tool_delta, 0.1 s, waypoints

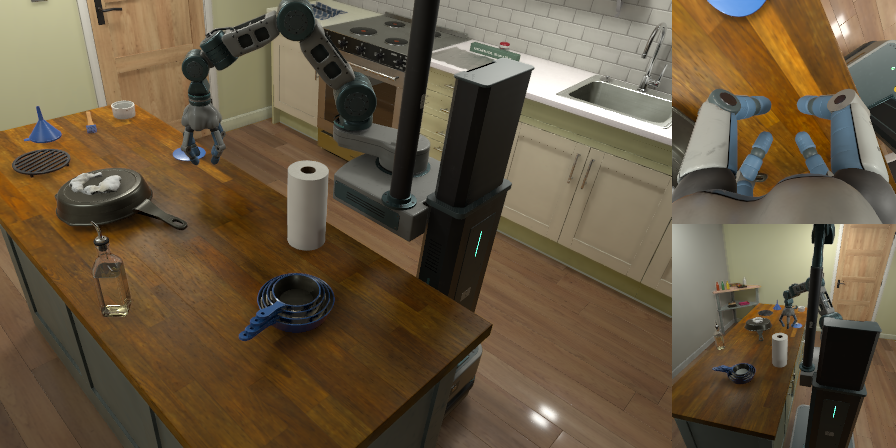R -340 730 1401, 1 100 -1, 82 -1 -58, 53, tips 0 -35 157, 36 0 157, 0 36 157, -36 0 157. Base. Camera 818, 3 56 83, 100 -5 0

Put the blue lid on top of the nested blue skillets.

R526445501501500510501t500500500i500500500m500500500r500500500 B499500500
